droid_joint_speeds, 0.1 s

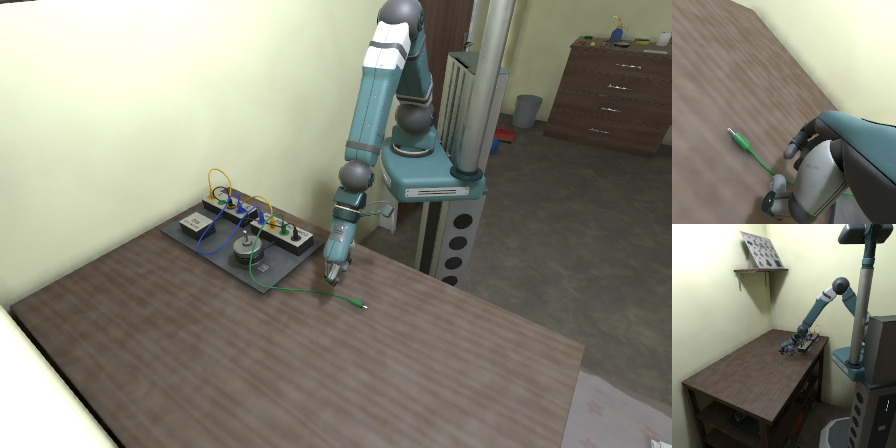R joints -60 28 120 -6 -1, 310 463 47, 2 0 -100, 48 88 1, 13, tips 17 27 106, 17 68 108, 6 43 74. Torso joints 622. Base. Camera 327 1087 667, -2 -80 -60, -100 3 -2

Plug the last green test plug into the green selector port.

[-0.01, 0.00, 0.01, -0.01, 0.01, 0.86, 0.000, 0.000, 0.000, 0.000, 0.000, 0.000, 0.000, 0.000, 0.000, 0.000, 0.000, 0.000, 0.00]
